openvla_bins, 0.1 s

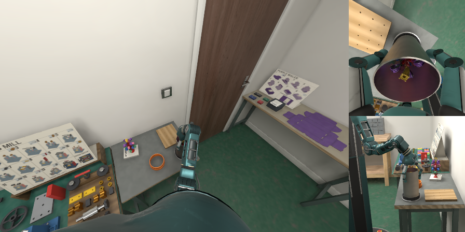R 64 187 826, 0 68 73, 43 66 -62, 94, tips 0 -55 152, 48 27 152, -49 28 152. Base. Head 20 47. Camera 880, 0 -68 -73

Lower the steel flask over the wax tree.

128 129 129 128 128 128 137 128 128 128 128 128 128 128 128 128 128 128 128 128 128
